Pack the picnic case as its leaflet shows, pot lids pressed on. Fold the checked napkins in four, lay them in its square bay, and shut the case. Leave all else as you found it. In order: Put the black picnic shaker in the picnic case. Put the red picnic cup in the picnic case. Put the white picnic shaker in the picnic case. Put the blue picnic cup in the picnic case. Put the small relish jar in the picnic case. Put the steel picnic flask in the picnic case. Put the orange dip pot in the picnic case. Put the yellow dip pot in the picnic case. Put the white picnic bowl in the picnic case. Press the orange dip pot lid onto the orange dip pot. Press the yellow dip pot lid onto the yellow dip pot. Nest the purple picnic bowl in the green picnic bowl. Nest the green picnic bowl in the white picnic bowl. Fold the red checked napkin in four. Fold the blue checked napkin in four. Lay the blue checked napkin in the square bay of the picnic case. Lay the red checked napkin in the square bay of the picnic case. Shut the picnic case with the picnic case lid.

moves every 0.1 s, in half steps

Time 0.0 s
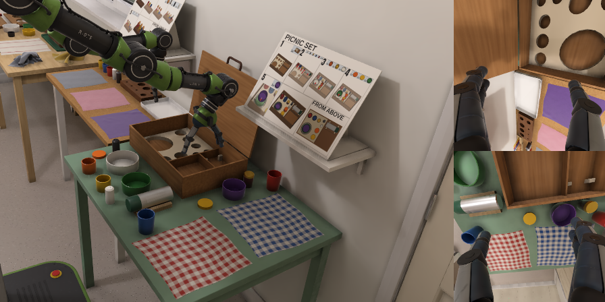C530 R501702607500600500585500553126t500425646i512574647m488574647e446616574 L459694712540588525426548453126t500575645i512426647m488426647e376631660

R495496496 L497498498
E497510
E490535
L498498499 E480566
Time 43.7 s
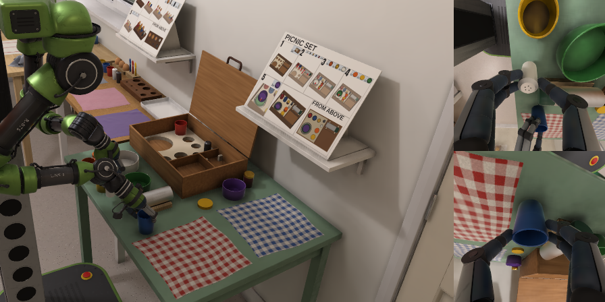C530 R458742552529589536415506552049t500467645i512533647m488534647e357673495 L420735590508599488585500553023t500520645i512481646m488479647e338700643

L520418527500492500500i500507497m500509497
L539424550499482502500i500508497
L553434574499474502500t500489496m500510497
L565446590502468501500
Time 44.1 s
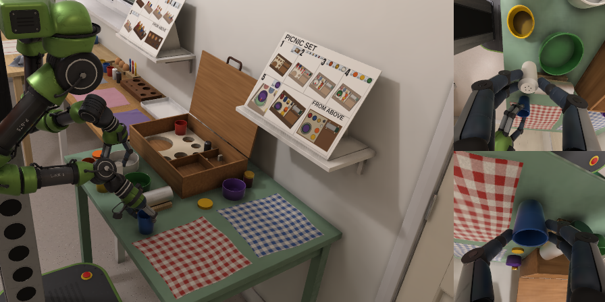C530 R458742552529589536415506552049t500467645i512533647m488534647e357673495 L426722598508599488579501561023t500520645i512482646m488479647e341701636

L570454597503466499500
L574462599503464499500
L575468602502462501500
L577476603502458501500
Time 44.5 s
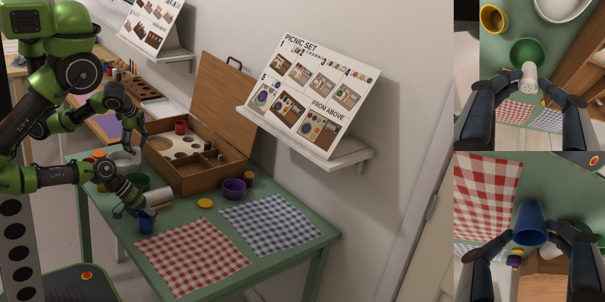C530 R458742552529589536415506552049t500467645i512533647m488534647e357673495 L439715615510599490564501577023t500520645i512481646m488479647e351703628

L578482603503456499500
L579488602503456499500
L578494599503454499500
L577498598503454499500
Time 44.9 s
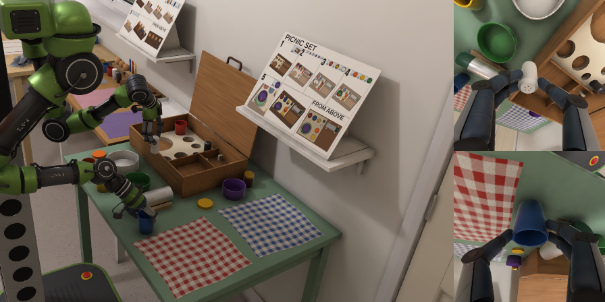C530 R458742552529589536415506552049t500467645i512533647m488534647e357673495 L456712636512599494537501593023t500520645i512481646m488479647e367702626

L577502598503454499500
L578504596501454498500
L579508597501454498500
L579514597503456499500
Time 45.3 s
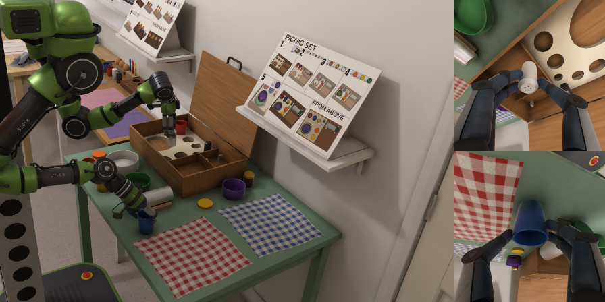C530 R458742552529589536415506552049t500467645i512533647m488534647e357673495 L470714653513599498510501600023t500520645i512481646m488479647e383699629

L580522600503458499500
L579528597503460499500
L577534594501462498500
L570544581501468498500
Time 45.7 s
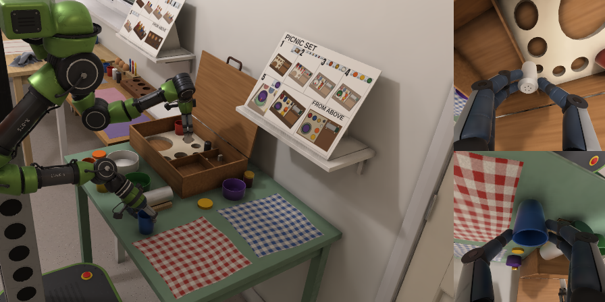C530 R458742552529589536415506552049t500467645i512533647m488534647e357673495 L483718669513599501488500599023t500520645i512481646m488479647e399692635

L559554568501474498500
L540562544503484499500
L523564524
L513560509
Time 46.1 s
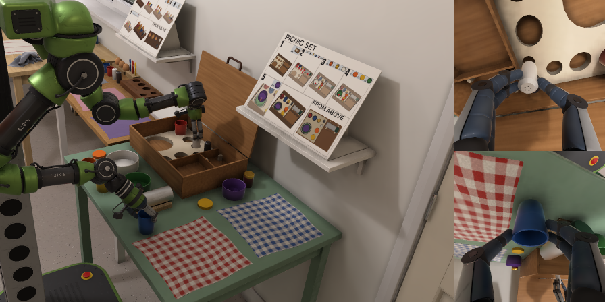C530 R458742552529589536415506552049t500467645i512533647m488534647e357672495 L492730679512599503476500597023t500520645i512481646m488479647e407687639

L509550505
L504530502
L500514500
hold
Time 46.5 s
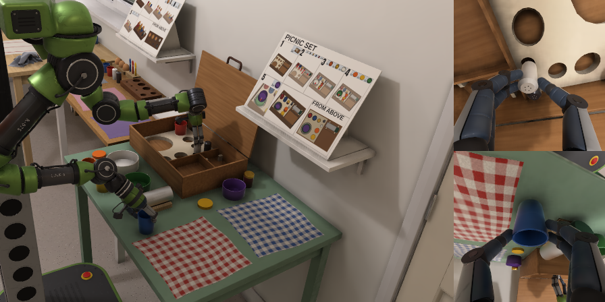C530 R458742552529589536415506552049t500467645i512533647m488534647e357672495 L493735679513599504476500597023t500520645i512481646m488479647e407687639

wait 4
L497498501
hold
hold
hold
L496500498
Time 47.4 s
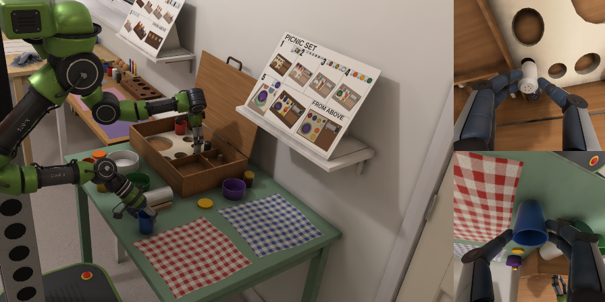C530 R458742552529589536415506552049t500467645i512533647m488534647e357672495 L493736679513599504476500597023t500520645i512481646m488479647e407687639

L496502495
L497506494
L497510496
L497512496
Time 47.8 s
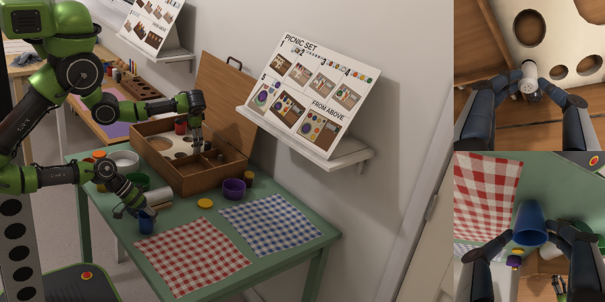C530 R458742552529589536415506552049t500467645i512533647m488534647e357672495 L493737678513599504476499597023t500520645i512481646m488479647e406688639

L498512499
L498512499
L498512499
L498512499
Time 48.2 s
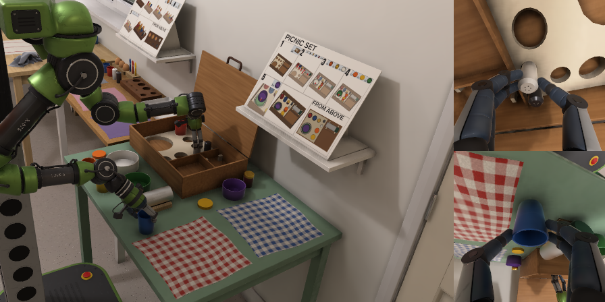C530 R458742552529589536415506552049t500467645i512533647m488534647e357672495 L493740678513599504476500597023t500520645i512481646m488479647e406688639

L498512499
L497510501
L497508501
L497508501
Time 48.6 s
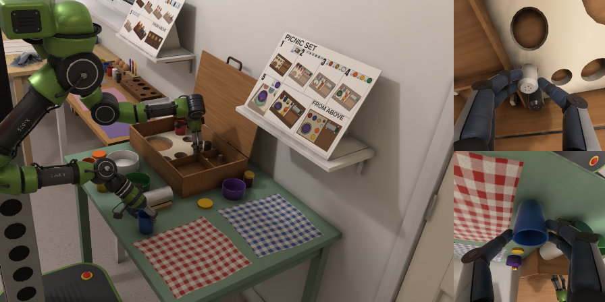C530 R458742552529589536415506552049t500467645i512533647m488534647e357672495 L493742678513599504476500597023t500520645i512481646m488479647e406688639

hold
L498502499t500490497
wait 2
Lt500495499i500504499m500505499
Lt500499500i500500501m500500501
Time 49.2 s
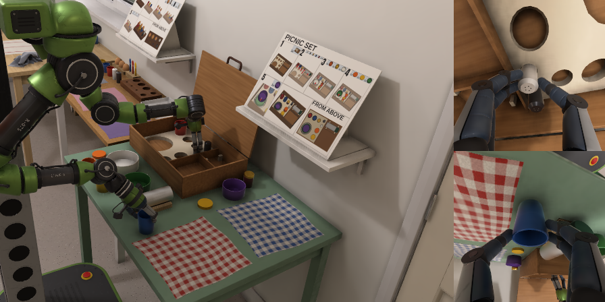C530 R458742552529589536415506552049t500467645i512533647m488534647e357673495 L493742678513599504476500597023t500520645i512482646m488479647e406688639

Lt500501500i500498500m500498500
Lt500502500i500497500m500497500
Lt500504499i500496499m500496499
Li500496500
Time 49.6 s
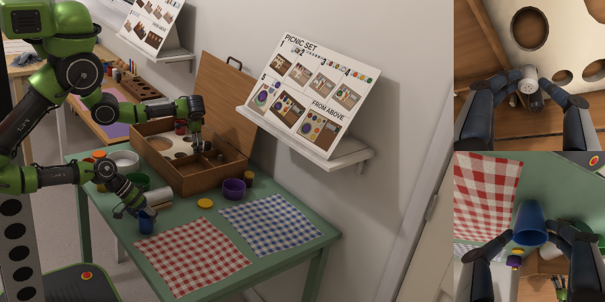C530 R458742552529589536415506552049t500467645i512533647m488534647e357673495 L493742678513599504476500597029t500523645i512478646m488476647e406688639

Ri500490498 Lt500503500i500496500
hold
hold
Lt500501500
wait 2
L496484498t500507500i500492500m500493500
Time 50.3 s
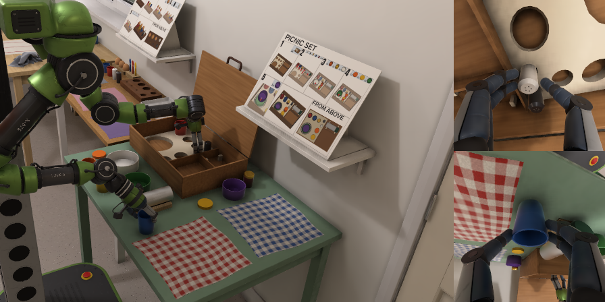C530 R458742552529589536415506552049t500467645i512533646m488534647e357673495 L493742678513599504476500597036t500527645i512475646m488474646e406688639

L495468497
L491450495
R498498499 L487442495
R501484503 L472436489499502502500t500501500
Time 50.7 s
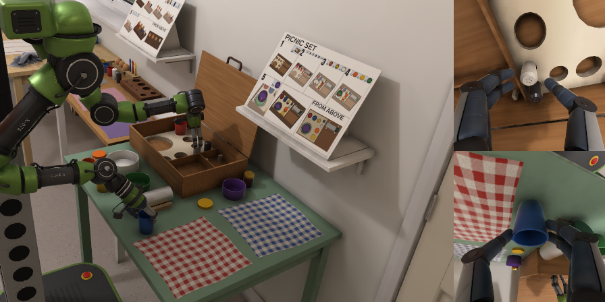C530 R458742552529589536415506552049t500467645i512533646m488534647e357672495 L492736678513599504476499597049t500533645i512467646m488467646e405688638

R503468506 L454436484499504502500
R509454514 L426444476498510504500
R514446521 L402456470498514504500
R527442535 L388466467499516506500
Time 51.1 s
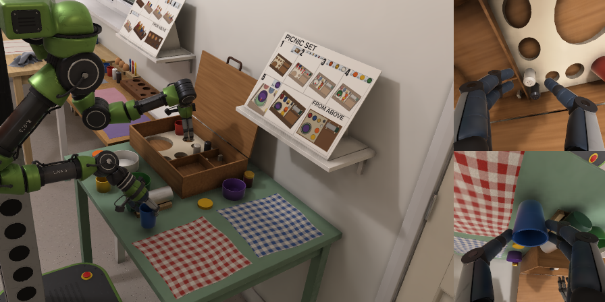C530 R459736554529589536415506552049t500467645i512533646m488534647e359673493 L483726675512599503480500598050t500534645i512467646m488467646e396693636

R538442548 L382470466499516506500
R552440564 L380476465498518508500
R556438578 L381480463498518508500
R553442592500498500500 L380488461499518506500
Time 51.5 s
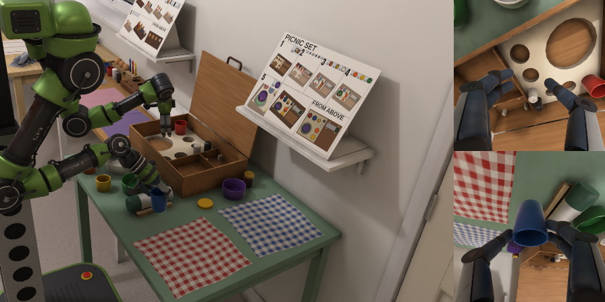C530 R467726563529589536415506552049t500467645i512533646m488534647e374685496 L462720669509600501490500600050t500534645i512467646m488467646e379700632

R548446601500494500500 L381492459499518506500
R539454609500492500500 L381500456499520506500
R532458613500490500500 L381504454499520506500
R528462617500488500500 L384512454499520506500
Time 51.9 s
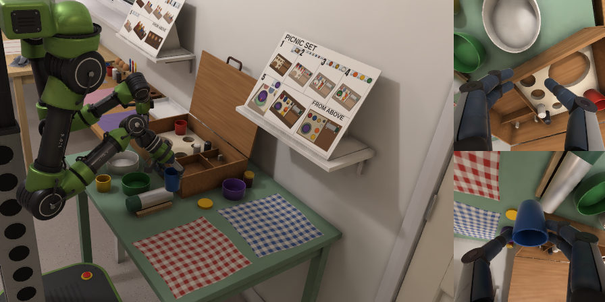C530 R477716584527589537413506549049t500467645i512533646m488534647e395698509 L437719660506600500504500600050t500534645i512467646m488467646e358703627

R526464616500486500500 L384514454501520507500
R522470619500486500500 L385518452501520507500
R520474620500486500500 L386520450499518506500
R514478621500486500500 L390526447500514504500
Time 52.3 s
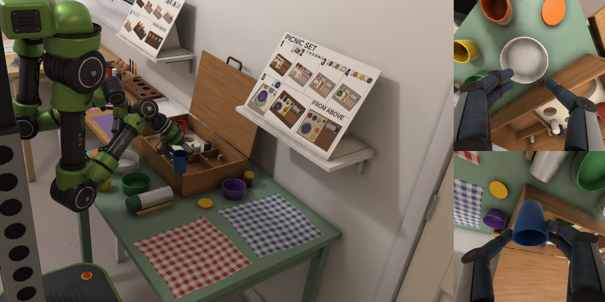C530 R482710606524589539409507541049t500467645i512533646m488534647e411703527 L416723652502600500516500599050t500534645i512467646m488467646e334700624

R509484623500484500500 L392530447498512504500
R503492624502484501500 L403534448
R499498624503484499500 L415536452499504502500
R495502622503482499500 L430534458
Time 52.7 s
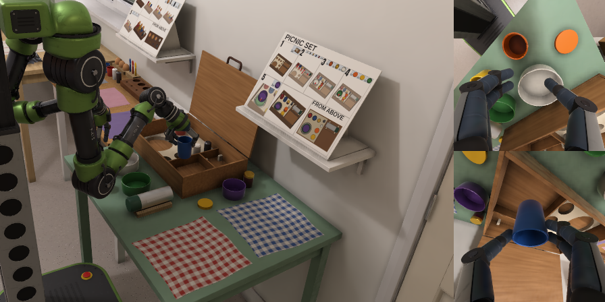C530 R483709626520589541406506533049t500467645i512533646m488534647e421702544 L400728644500600500521500598050t500534645i512467646m488467646e311691628

R494504622500482500500 L440530463
R493506623500482500500 L453524470
R491506622502482501500 L461520475
R491506622503482499500 L475512482
